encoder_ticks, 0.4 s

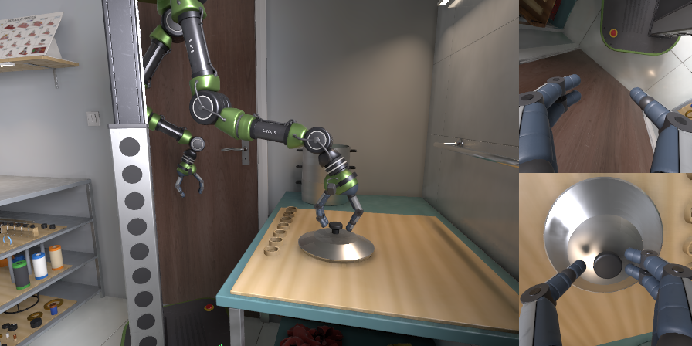R joints 40 4 76 -7 -44 -169, 421 -518 880, -4 4 -100, -67 74 6, 50, tips 0 -34 146, 12 33 146, -12 33 147. L joints -2 -40 100 1 -92 2, 107 219 831, 15 0 -99, -99 0 -15, 64, tips 0 41 145, 12 -40 146, -12 -40 146. Torso joints 834. Base. Camera -36 -1168 1163, 33 93 -18, 94 -34 -1
2504,2096,2911,1973,1547,122,50,0,-34,146,12,33,146,-12,33,147,2029,1589,3191,2058,1006,2065,64,0,41,145,12,-40,146,-12,-40,146,834,0,0,2048

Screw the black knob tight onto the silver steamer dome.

2504,2096,2911,1973,1547,123,38,0,-27,146,12,26,146,-12,26,147,2029,1589,3191,2058,1006,2065,64,0,41,145,12,-40,146,-12,-40,146,834,0,0,2048
